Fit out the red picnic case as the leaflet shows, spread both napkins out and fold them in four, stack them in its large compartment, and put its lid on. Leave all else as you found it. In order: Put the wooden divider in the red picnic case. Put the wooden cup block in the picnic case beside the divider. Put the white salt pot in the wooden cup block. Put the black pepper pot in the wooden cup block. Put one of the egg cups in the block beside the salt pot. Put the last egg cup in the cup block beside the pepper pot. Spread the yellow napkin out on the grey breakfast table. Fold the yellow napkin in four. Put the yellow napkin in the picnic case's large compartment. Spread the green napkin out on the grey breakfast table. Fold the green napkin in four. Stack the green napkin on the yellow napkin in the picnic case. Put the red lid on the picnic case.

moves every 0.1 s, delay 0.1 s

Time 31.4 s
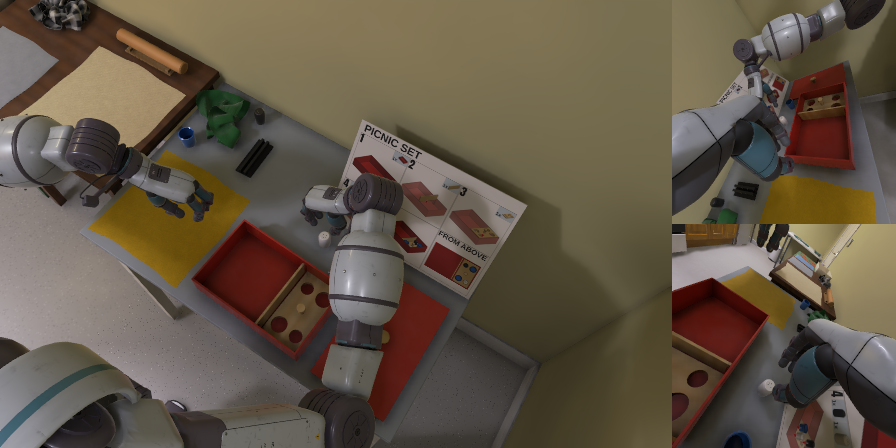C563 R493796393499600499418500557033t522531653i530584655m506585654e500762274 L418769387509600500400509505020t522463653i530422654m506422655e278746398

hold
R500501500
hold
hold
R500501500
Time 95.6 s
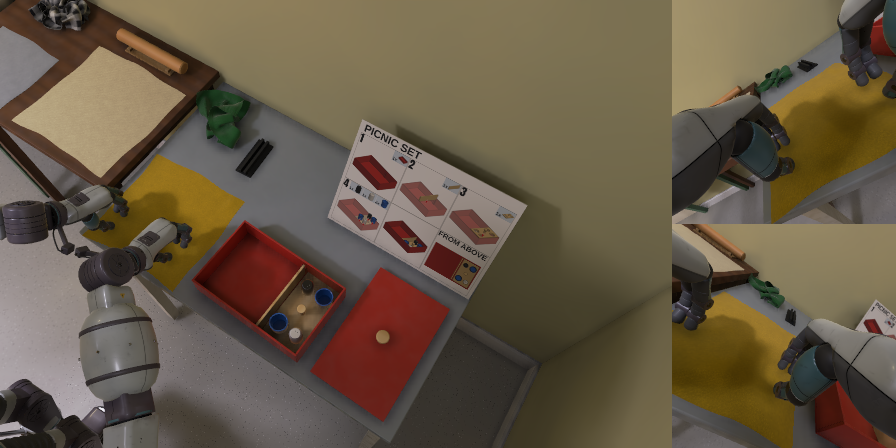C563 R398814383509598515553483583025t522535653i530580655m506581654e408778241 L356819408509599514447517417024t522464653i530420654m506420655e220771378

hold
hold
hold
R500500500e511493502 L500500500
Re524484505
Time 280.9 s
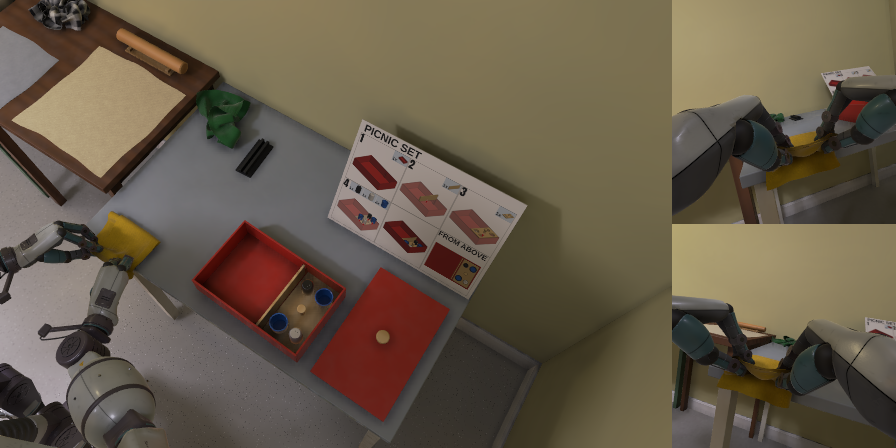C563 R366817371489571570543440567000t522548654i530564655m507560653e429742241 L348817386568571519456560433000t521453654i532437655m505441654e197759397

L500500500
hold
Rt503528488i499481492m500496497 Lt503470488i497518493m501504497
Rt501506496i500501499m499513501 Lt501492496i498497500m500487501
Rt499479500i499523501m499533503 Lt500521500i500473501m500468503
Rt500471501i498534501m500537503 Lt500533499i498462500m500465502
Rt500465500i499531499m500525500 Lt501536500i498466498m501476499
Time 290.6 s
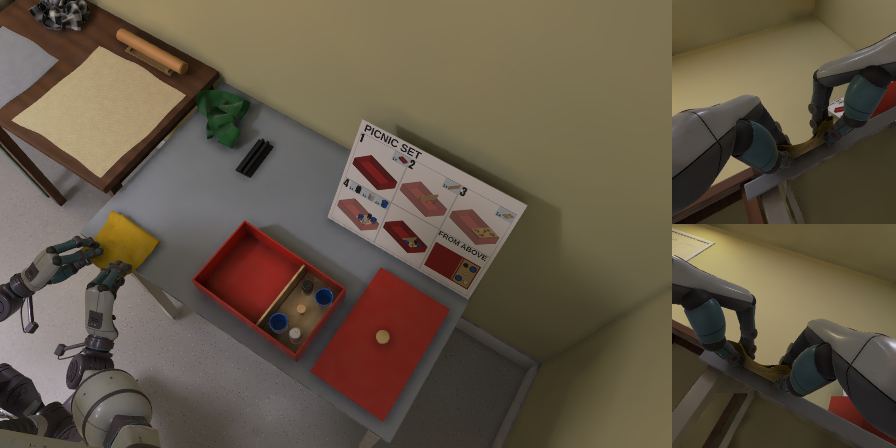C563 R366820370520538590509408537000t521544655i530566655m506563656e420756247 L347819384574538555470592477000t522455654i533437655m506437655e206769390

R503471505489500507500t502527491i499485494m501491495e518475490 L503470505489499508500
R505464505486500509500t503537485i499480490m501488493e521469486 L504463506486500510500
R508457506485500510500e523464486 L507458506485501510500e489478519
R511457505484500510500e523462486 L510457507485500510500e496480520
R519453507486500509500i504479491e523458487 L517453508487500509500e507482521
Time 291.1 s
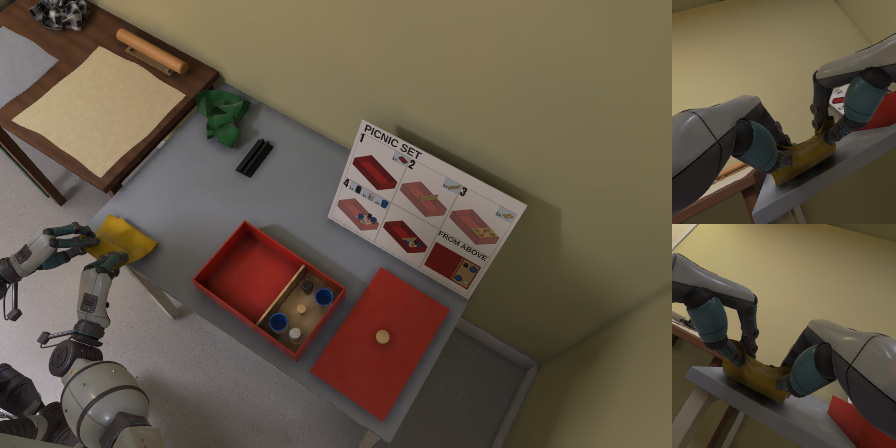C563 R368805372514559580521420556000t521545654i525566655m505561655e430741241 L349804386567559545457580458000t521455654i531437655m506438655e201760397

R526450507488500508500t504534486e523454487 L525449508488500508500e517485523
R531449507490499507500e522451486 L530449508489500507500e527487524
R535451506490499507500e519449485 L534452507490500507500e536488525
R541456505490500506500 L539458506491501507500e545489523
R547463504491500506500 L545465504491501506500e553492520
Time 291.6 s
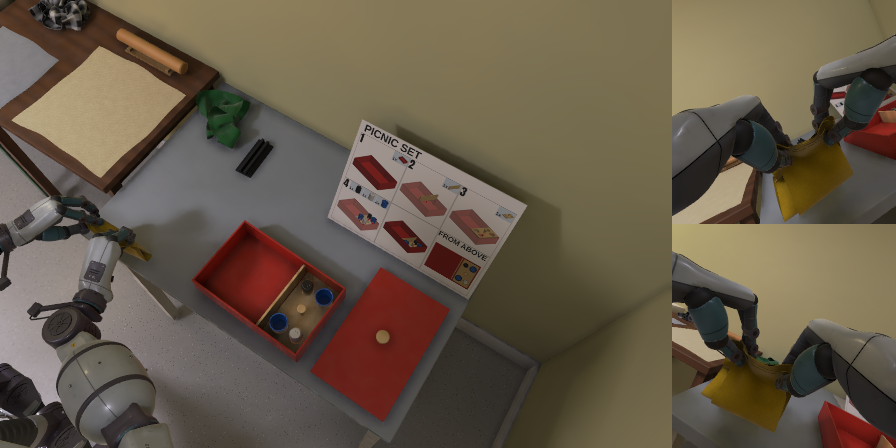C563 R381782375504575566530436571000t521546654i525566655m505561655e440717235 L363781389558575532448564443000t521455654i531437655m506438655e215754409

R552475501493501505500 L551476501493501505500e559497514
R557485498495501503500 L555485499496500504500e561501507
R559493496497501502500 L558493497497500503500e561502501
R560497495497501502500 L559496496497501502500e559502498
R559500495497501502500 L558500496497501502500e557501495
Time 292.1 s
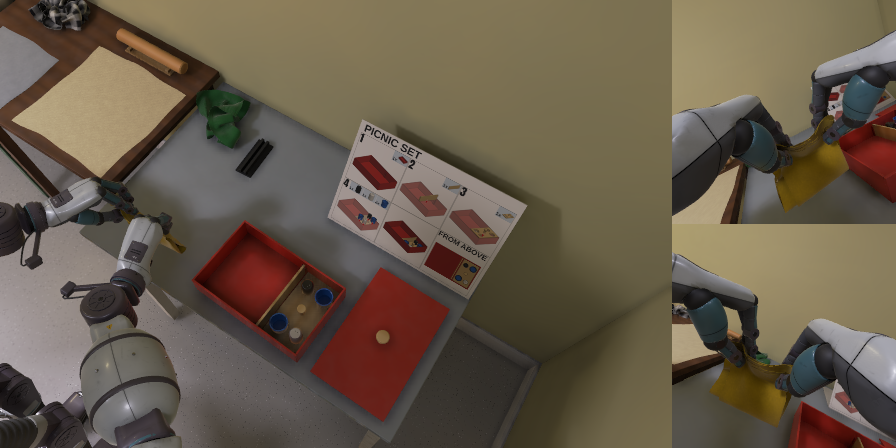C563 R407773375500581558535446576000t521546654i525566655m505561655e441700224 L389772389553582523443554438000t521455654i531437655m506438655e245753413

R559500495497501502500 L557501497498501502500e556500493
R558499496497501502500 L558500497498500501500e555497491
R559501495497501502500 L558502496497500501500e554496490
R559500495497501501500 L559501496497501501500e553495488
R558500494497501501500 L559501497497501502500e552493486
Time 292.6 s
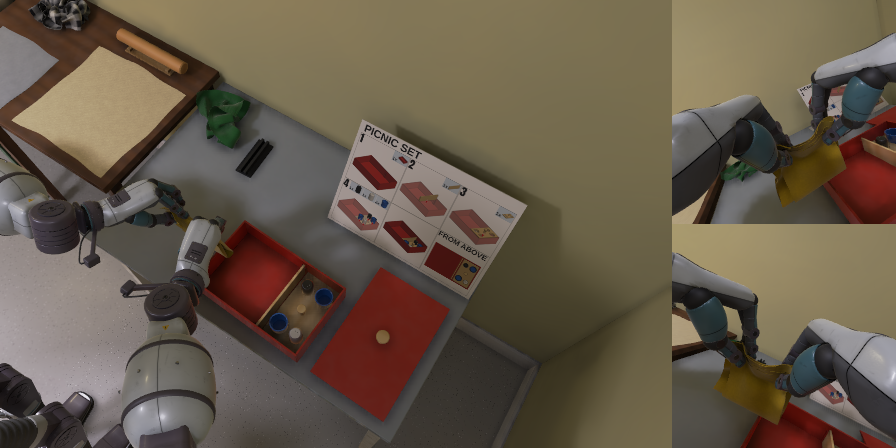C563 R436773373497584554538451578000t521546654i525566655m505561655e440694219 L418771387550585518441549436000t521455654i531437655m506438655e272752409

R557499495497501502500 L558500497498500502500e551491484
R555499495497501502500 L555500497498500502500e549490483
R546500496497501501500 L545502497498500501500e539492485
R534500497 L534502499
R518499499499501500500 L518501500499500500500
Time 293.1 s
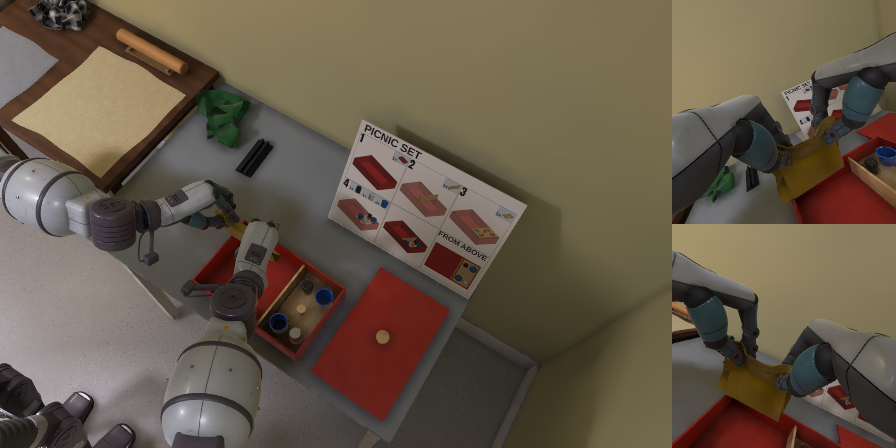C563 R462773371495587550540456580000t521546654i525566655m505561655e441690220 L444772385547587513438544435000t521455654i531437655m506438655e294747401

hold
hold
hold
hold
hold
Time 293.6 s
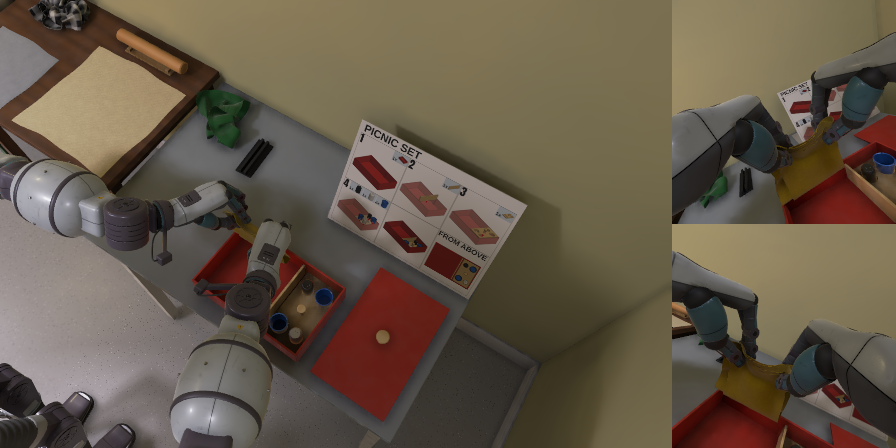C563 R465773371496587549541456580000t521546654i525566655m505561655e441690220 L447772385548587513438543434000t521455654i531437655m506438655e296747401

hold
hold
hold
R505505503498500501500 L505505504498500501500
R510511506496500503500 L510509507496500503500
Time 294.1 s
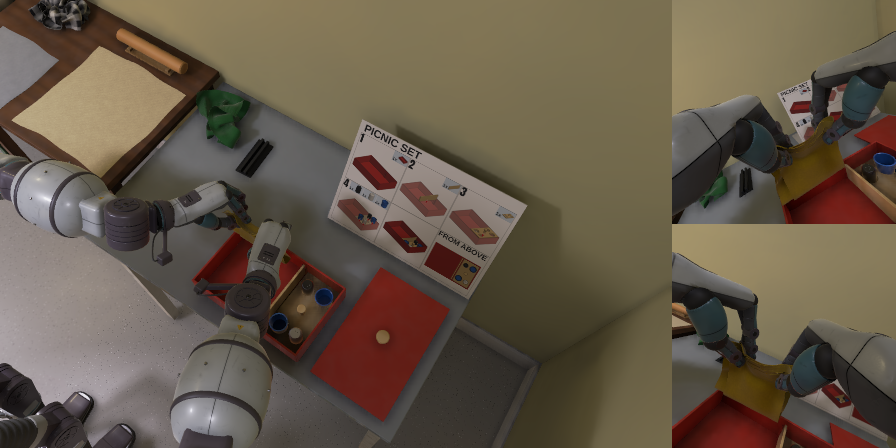C563 R465773371495587549541457580000t521546654i525566655m505561655e442690221 L447772385547587512438543434000t521455654i531437655m506438655e296747400

R514514508495500504500 L513514509495500504500
R512523506494500504500 L512522508495500504500e509497496
R509532505493500504500 L508532505494500504500
R504539502494500504500 L503538502494500504500
R501538499495500503500 L500540499495500504500
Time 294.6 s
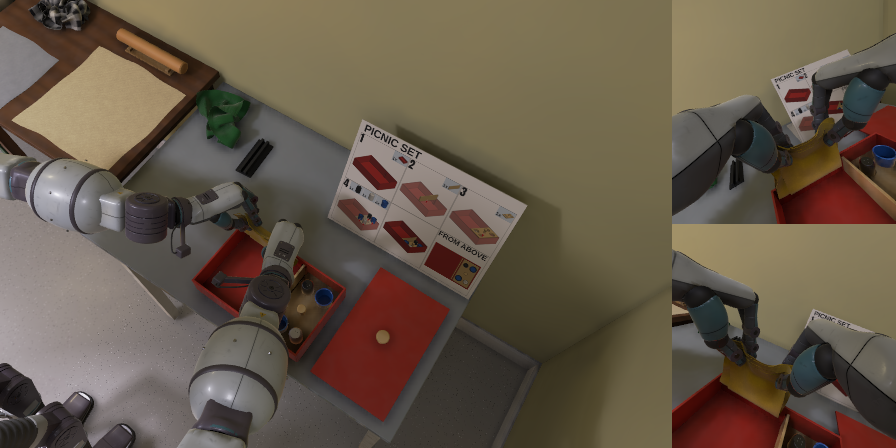C563 R470786374489591540543468584000t521546654i525566655m505561655e446688234 L452785388541591503436532430000t520455654i531437655m506438655e300748397

R496535493 L496535494e497511492
R492527490 L492529489e494511494
R490522485 L489521486
R490515485501500499500 L489517485501500499500
R491512486 L489514486
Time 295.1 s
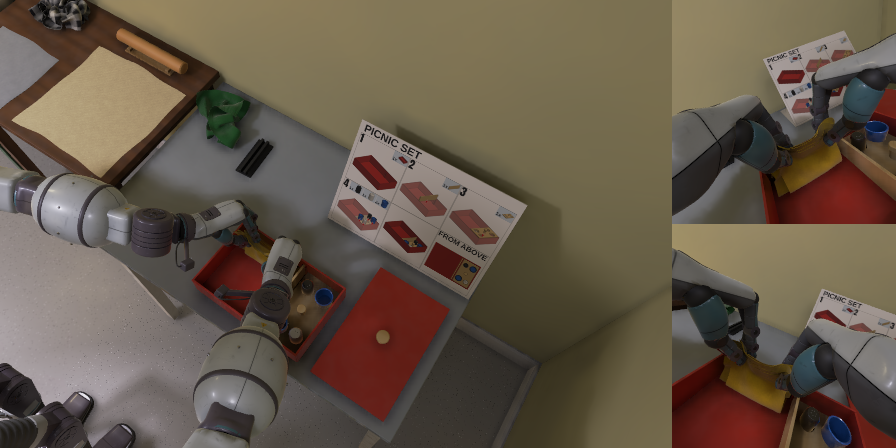C563 R466800369488592538544471585000t521546654i525566655m505561655e444697231 L449798383540592502435530430000t520455654i531437655m506438655e297754393

R491512487502500499500 L490513488501500499500
R491512488 L490512487
R491512486502500499500 L490512487501500499500
R491510486 L490511487502500499500e493507496
R490510486501500499500 L490511486e493507497
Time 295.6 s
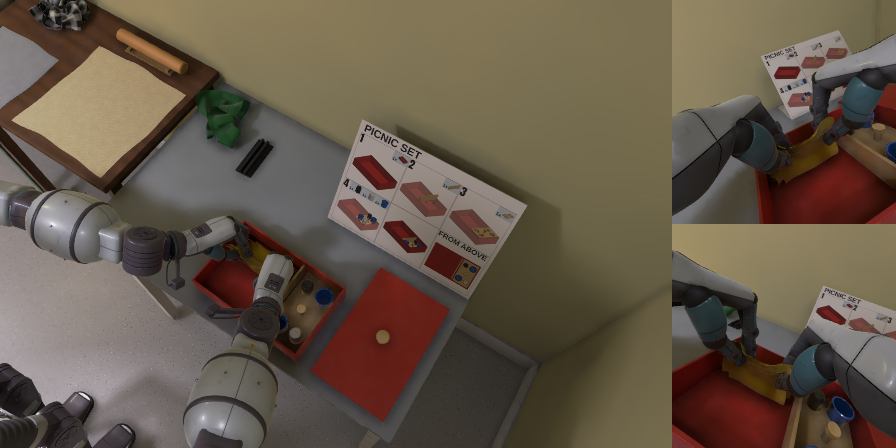C563 R462805362489591540543468584000t522546654i525566655m505561655e439706222 L444805377542591504436532430000t521455654i531437655m506438655e293760390

R490508487502500499500 L491508486502501499500e494507497
R490510486502500499500 L490510486e492510495
R490509486502500499500 L490509486501500499500e492509495
R490508486502500499500 L489507486501500499500
R492507489501500499500 L491507488
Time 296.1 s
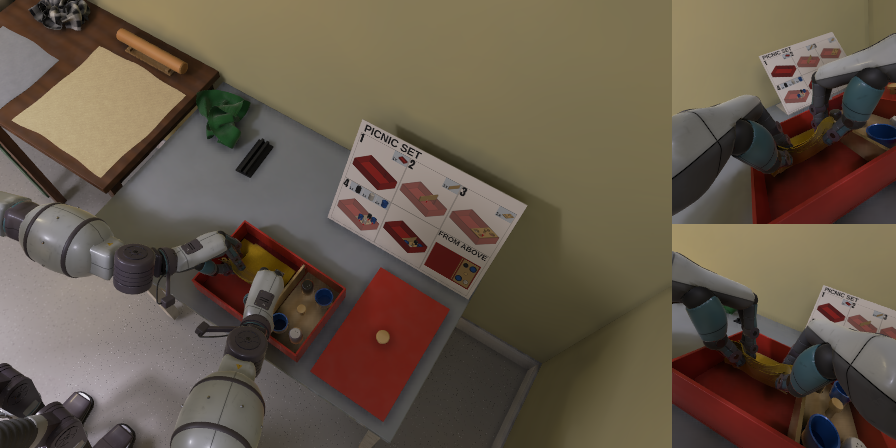C563 R457810355491590543543465583000t521546654i525566655m505561655e434713213 L439808370543590506436535432000t520455654i531437655m506438655e289764388

R496504494 L495504494501500500500
hold
hold
hold
hold
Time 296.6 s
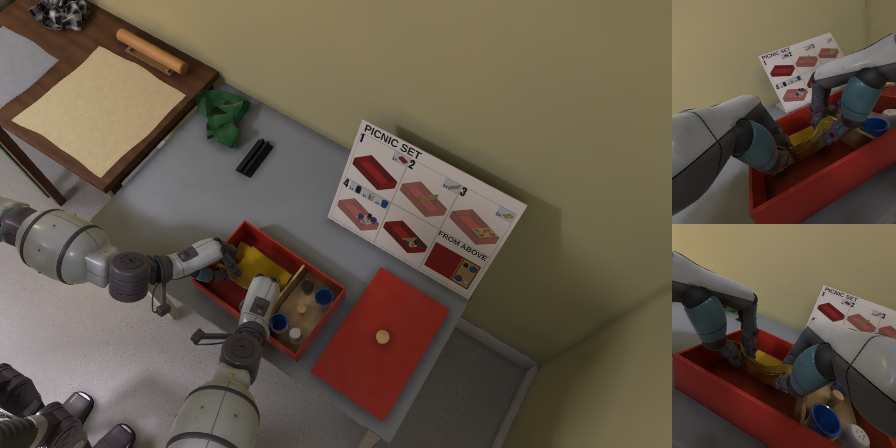C563 R456811354491590543543465583000t521546654i525566655m505561655e432714212 L438810368543590506436536432000t521455654i531437655m506438655e288765387

hold
Rt503531488i504481492m501492495 Lt504470488i497519492m500508495
Rt502514494i504495497m501504498 Lt502486494i498501499m500496498
Rt500493498i503511499m501519500 Lt501507498i499486500m500484500
Rt498483500i500520500m501524501 Lt500516499i497478501m500480500
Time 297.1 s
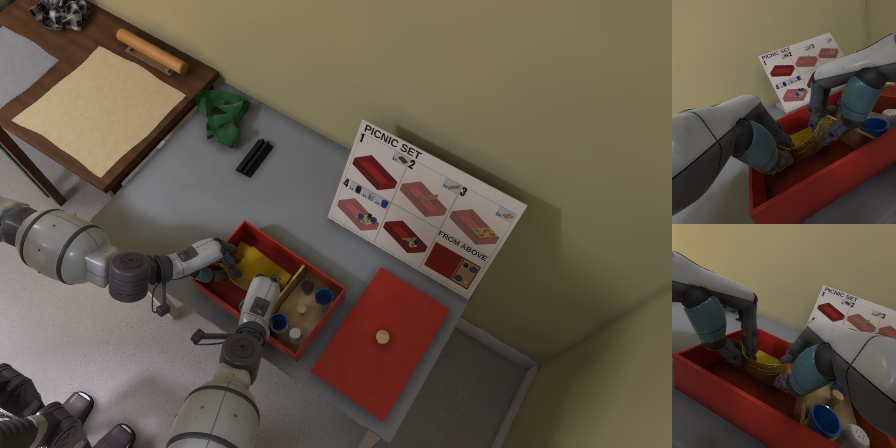C563 R456811354491590543543464583000t523547653i530568654m506567654e432714212 L438810368543590506436536432000t521452652i532433656m506432654e288765387

Rt498480500i500519500m500521500 Lt500521501i498479500m500481501
Rt499487501m500510500 Lt500513501i498486499
Rt500496500i500504500 Lt500504500i499495499
hold
Ri500499500m500499500
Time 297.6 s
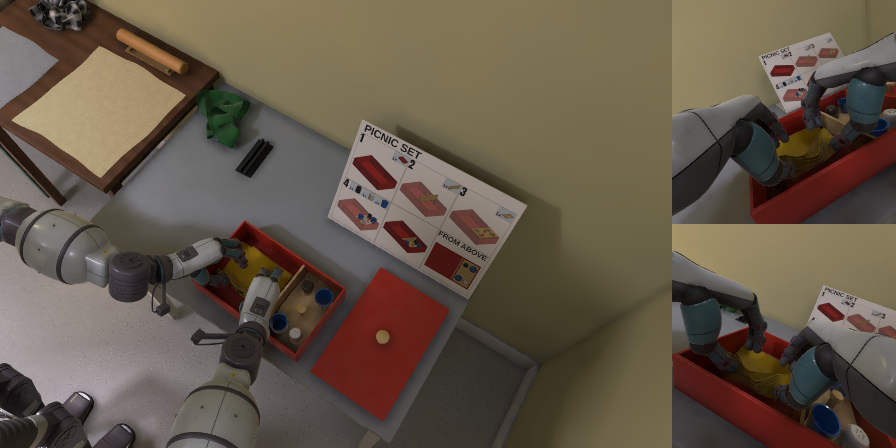C563 R456811353491590543543464583037t521529653i530587655m506587654e432714212 L438810368543590506436536432037t521471653i530413655m506413655e288765387

Ri500499500
hold
hold
R500499500
L500499500
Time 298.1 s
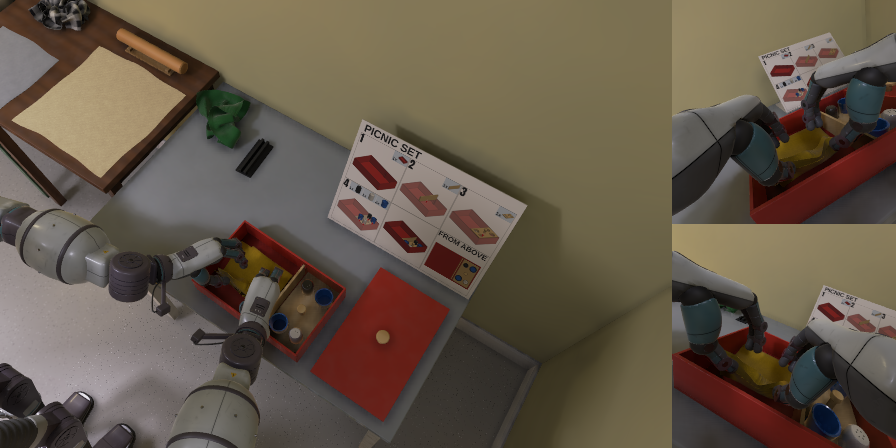C563 R456811353491590543543465583036t521530653i530586655m506586654e432714212 L438809368543590506436536432037t521471653i530413655m506413655e288765387

hold
hold
hold
hold
R500495498 L498495500
